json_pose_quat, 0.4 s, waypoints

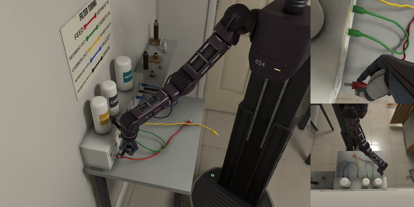R 528 -361 900, 64 -12 -76, -76 -1 -65, 3, tips 8 28 104, 14 49 106, 5 38 52, -8 36 47, -18 35 42. Base. Camera 984 239 1851, -56 -49 -67, -66 75 0
{"arm": {"position": [0.528, -0.361, 0.900], "rotation": [0.202, -0.650, 0.675, -0.285], "gripper": 0.003, "thumb": [0.008, 0.028, 0.104], "index": [0.014, 0.049, 0.106], "middle": [0.005, 0.038, 0.052], "ring": [-0.008, 0.036, 0.047], "little": [-0.018, 0.035, 0.042]}, "base": [0.000, 0.000, 0.000]}

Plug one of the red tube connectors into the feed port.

{"arm": {"position": [0.526, -0.363, 0.901], "rotation": [0.220, -0.652, 0.657, -0.308], "gripper": 0.000, "thumb": [0.013, 0.043, 0.100], "index": [0.015, 0.033, 0.100], "ring": [-0.009, 0.036, 0.047], "little": [-0.018, 0.035, 0.043]}}
